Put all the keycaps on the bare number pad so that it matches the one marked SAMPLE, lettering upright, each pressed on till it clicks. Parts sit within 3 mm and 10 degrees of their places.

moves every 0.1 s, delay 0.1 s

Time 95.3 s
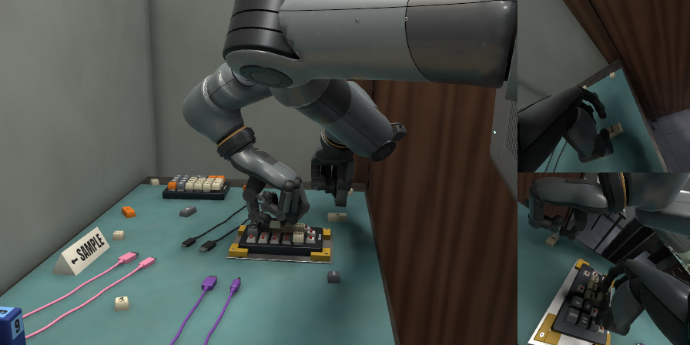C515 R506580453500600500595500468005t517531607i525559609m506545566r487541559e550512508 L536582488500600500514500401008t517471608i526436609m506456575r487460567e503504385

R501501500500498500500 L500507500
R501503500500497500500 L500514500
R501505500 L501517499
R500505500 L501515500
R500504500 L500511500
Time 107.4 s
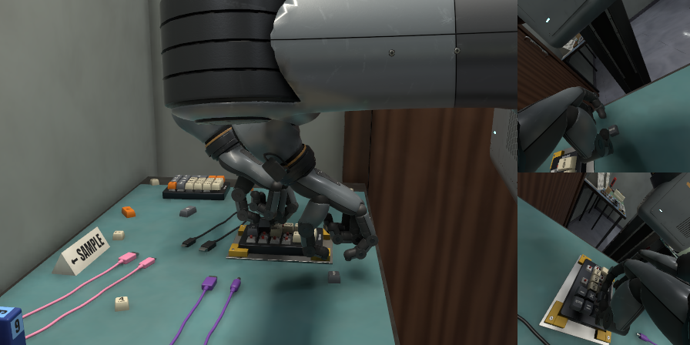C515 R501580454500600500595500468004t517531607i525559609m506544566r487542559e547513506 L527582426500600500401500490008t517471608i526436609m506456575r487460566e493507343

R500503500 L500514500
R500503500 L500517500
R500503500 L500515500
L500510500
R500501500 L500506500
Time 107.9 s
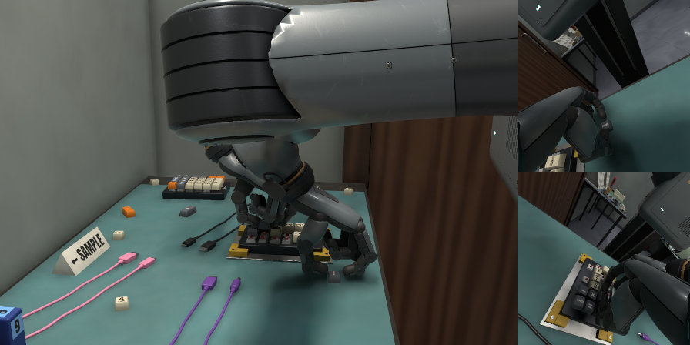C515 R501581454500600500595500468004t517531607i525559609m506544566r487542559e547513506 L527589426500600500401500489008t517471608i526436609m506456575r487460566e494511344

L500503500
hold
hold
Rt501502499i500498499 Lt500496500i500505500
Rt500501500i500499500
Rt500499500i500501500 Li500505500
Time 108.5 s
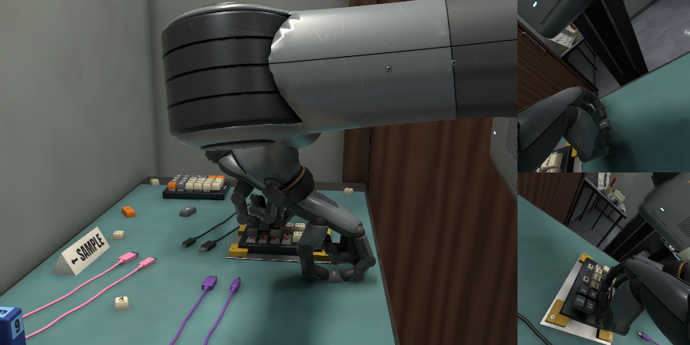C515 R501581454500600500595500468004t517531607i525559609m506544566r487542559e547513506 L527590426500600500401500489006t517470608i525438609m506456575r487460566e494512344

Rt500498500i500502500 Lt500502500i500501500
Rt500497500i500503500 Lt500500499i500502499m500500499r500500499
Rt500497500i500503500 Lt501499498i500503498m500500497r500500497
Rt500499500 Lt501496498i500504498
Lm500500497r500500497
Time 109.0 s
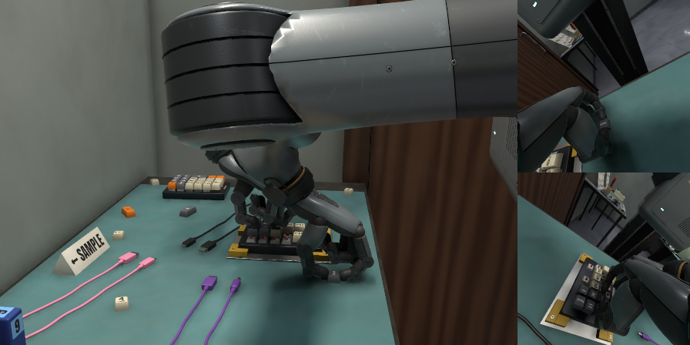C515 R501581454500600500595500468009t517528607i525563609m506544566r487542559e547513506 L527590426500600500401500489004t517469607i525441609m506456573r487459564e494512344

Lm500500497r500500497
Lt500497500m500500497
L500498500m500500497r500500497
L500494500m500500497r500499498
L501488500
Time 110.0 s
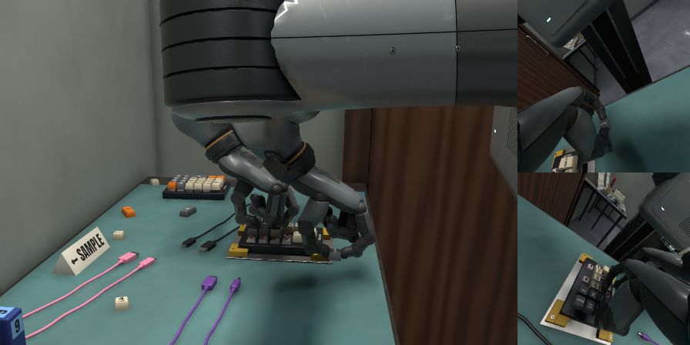C515 R501581454500600500595500468009t517528607i525563609m506544566r487541559e547513506 L527581426500600500401500489004t517469607i525441609m506456567r487459559e493507343

R500500500r500499505
Rm500500504r500500504 L500500500
Rm500500503r500500503
R500499500
R500498500
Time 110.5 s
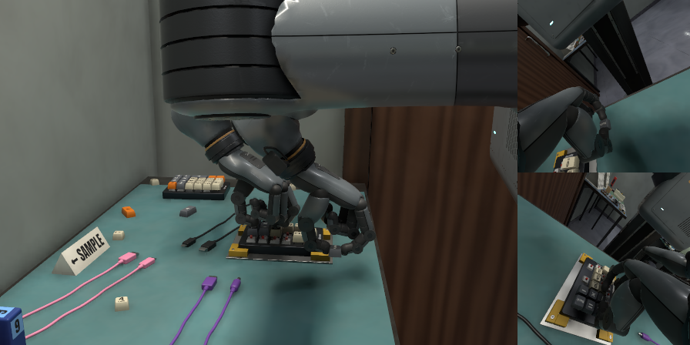C515 R501581454500600500595500468009t517528607i526564609m506544573r487540565e547513506 L527580426500600500401500489004t517469607i525441609m506456567r487459559e493506342

R498496499
R494496499m500500501
R491498499r500500501
R491501499
R493503499
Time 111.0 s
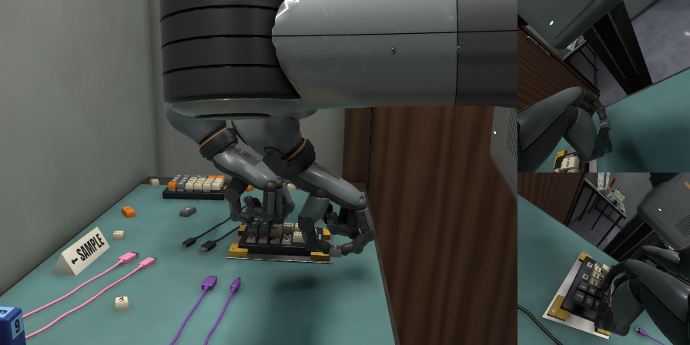C515 R498580454500600500595500468009t517528607i526564609m506544574r487540566e546513505 L527580426500600500401500489004t517469607i525441609m506456567r487459559e493506343

R497505499
R500505500
hold
R500499500
R500494501
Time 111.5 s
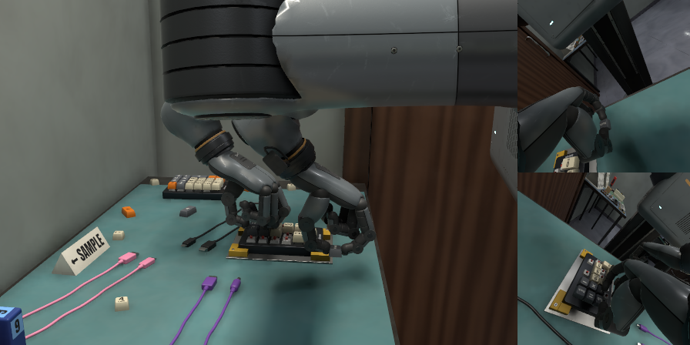C515 R497581454500600500595500468009t517528607i525563608m506544574r487540567e544514503 L527580426500600500401500489004t517469607i525441609m506456567r487459559e493506343

R500488502501502500500
R500484504501505500500
R500486509500511500500
R499494515500519500500
R499499520500526500500e521494519 L498496503
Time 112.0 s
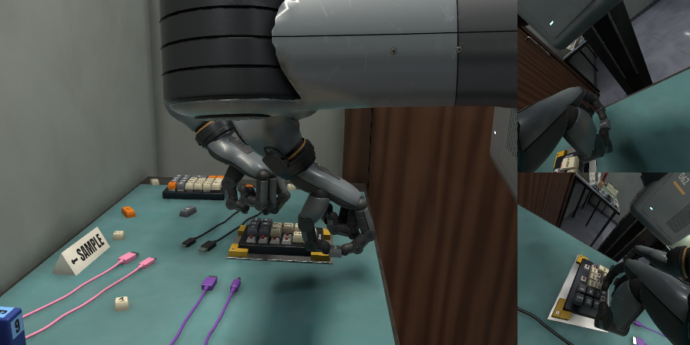C515 R497575457500600500590500457009t517528607i526564609m506544574r487540567e547512506 L527580426500600500401500489004t517469607i525441609m506456567r487459559e493506342

R499500524500531500500e525493521 L494488507
R499500526500534500500e529494522 L487486513
R499500527499534500500e530495520 L478492522500501500500
R498499527499534500500e530493518 L470498530500502500500
R498500527500534500500e530490517 L464501536500503500500
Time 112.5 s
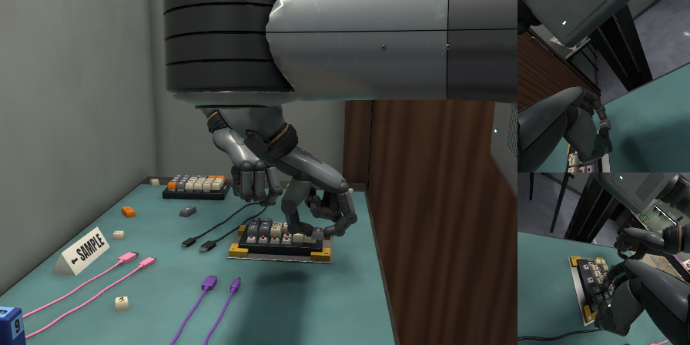C515 R496575469500600500551500414009t517528607i526564609m506544574r487540567e560509516 L520575433500600500401500490004t517469607i525441609m506456567r487459559e493505347

R499501527500534499500 L464501536
R499499526500534500500 L467499533500502501500
R499499526500534500500 L474503525
R499499526500534500500 L483509517500501501500
R499499525500533500500 L491512509
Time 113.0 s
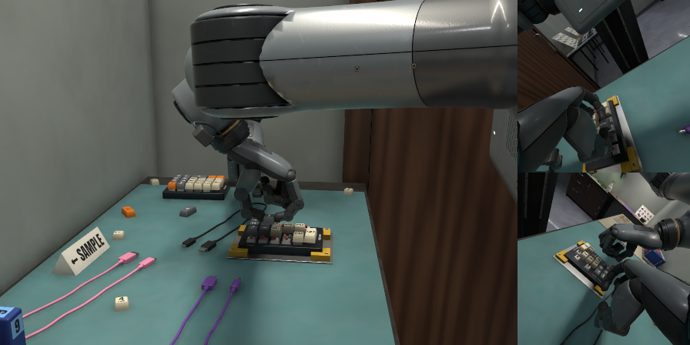C515 R496576484501600500489501401009t517528607i526564609m506544574r487540567e577504523 L504577450501600500400501494004t517469607i525441609m506456567r487459559e496510367

R499499525500533501500 L496509503e502501506
R499500525500534501500 L499504500
R499500526500534500500
R499500526499534500500e522485500
R499500525500534500500
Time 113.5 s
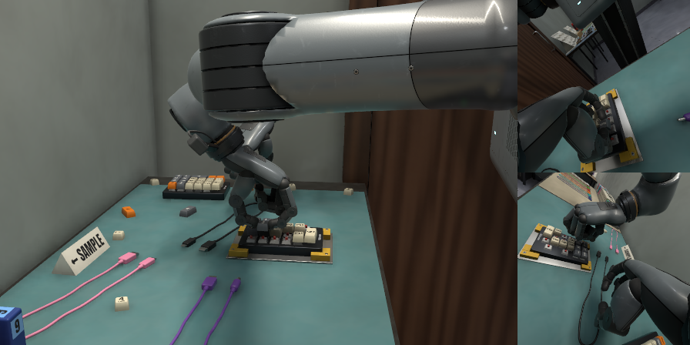C515 R495576498501600500432501427009t517528607i526564609m506544574r487540567e592498525 L502580452500600500400500494004t517469607i525441609m506456567r487459559e497512371

R499500525500534500500
R499500525500534500500
R499500525500534500500 L500500500
R499500525500534500500
R499500525500534500500
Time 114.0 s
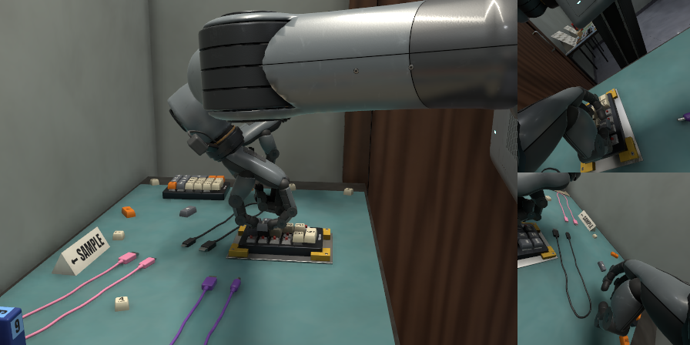C515 R495575512501600500402501482009t517528607i526564609m506544574r487540567e601493525 L502580452500600500400500494004t517469607i525441609m506456567r487459559e497512371

R499501525500534500500
R498500526501534500500
R498500526501534500500
R498500526501535500500
R498501526500535500500
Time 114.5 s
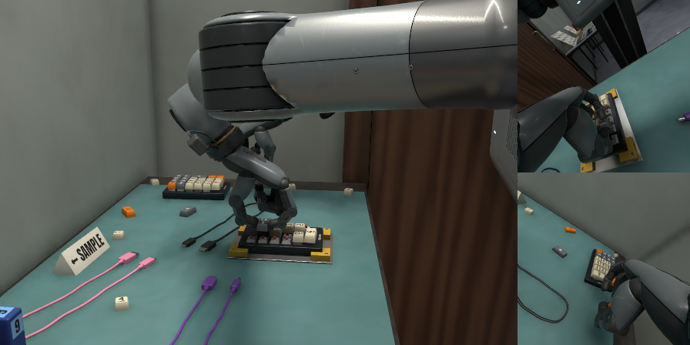C515 R494575526500600500410500543009t517528607i526564609m506544574r487540567e602495525 L502580452500600500400500494004t517469607i525441609m506456567r487459559e497512371

R498502525500533500500
R498505522500529500500
R499510517501523499500e485509501
R500513511501515499500e486507500
R500512506500508500500
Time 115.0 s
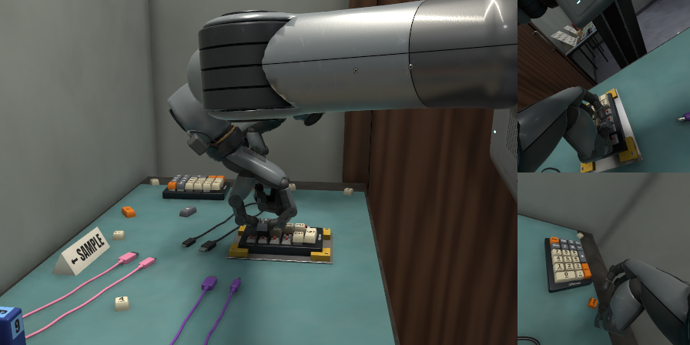C515 R494578537500600500443500582009t517528607i526564609m506544574r487540567e596500526 L502580452500600500400500494004t517469607i525441609m506456567r487459559e497511371

R500509502500503500500
R500504500
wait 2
R500500500
hold
R500504500 L500501500
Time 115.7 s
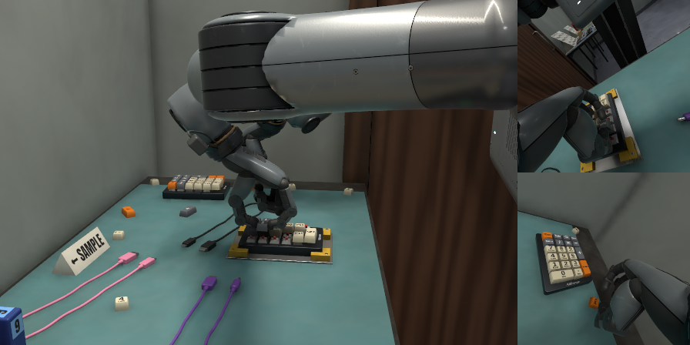C515 R494581538500600500447500585009t517528607i526564609m506544574r487540567e593502526 L502580452500600500400500494004t517469607i525441609m506456567r487459559e497512371

R500511499 L500502500
R500516500 L500504500
R500516500 L500505500
R500512500 L500505500
R501508499 L500504500
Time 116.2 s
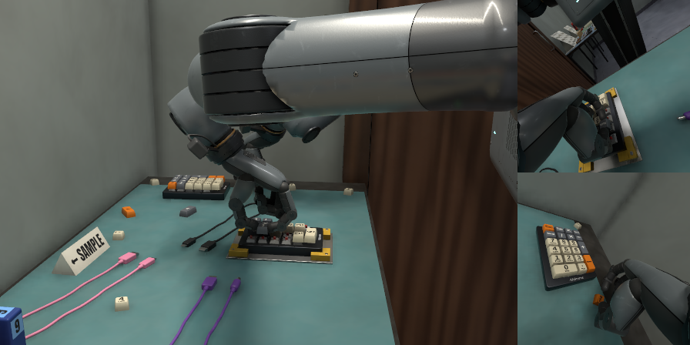C515 R494587538500600500447500585009t517528607i526564609m506544574r487540567e592504526 L502581452500600500400500494004t517469607i525441609m506456567r487459559e497513371

R501504500t500505500i499495500 L500503499
R500501500 L500502499
Ri499495500 L500502500t501498499i500502499
R500500500t500497500i500499499 Lt500501500i500501500
Rt501499499i500497498m500500499r500500499 Li500499500
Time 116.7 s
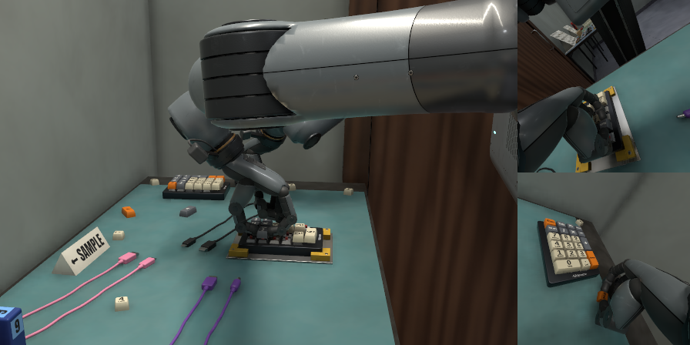C515 R494589538500600500447500585004t517532608i525560610m506544574r487540567e591506526 L502583452500600500400500494004t517469607i525441609m506456567r487459559e497513371

Rt501501499m500500497r500500497 Lt500502500i500498500
Rt501503499 Lt500502500i500497500
Rt500504499i500497499m500500497r500500497 Lt500502500i500497500
Rm500500497r500500497 Lt500501500
Rm500500497r500500497 Li500498500
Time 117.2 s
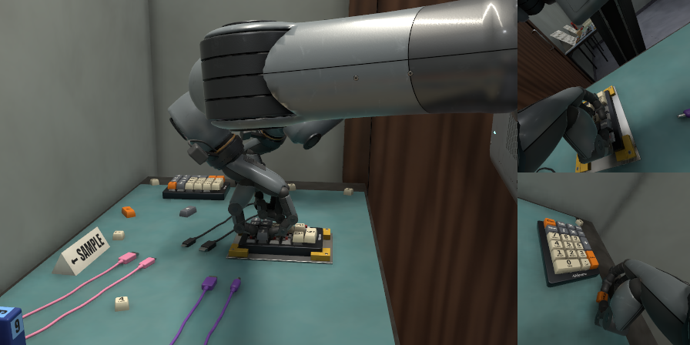C515 R494590538500600500447500585004t517531607i525559609m506544572r487540564e591506526 L502583452500600500400500494008t517472607i525438609m506456567r487459559e497513371

R500497500m500500497r500500497
R500494500m500500497r500501498
R500489500
R500483500
R500481499
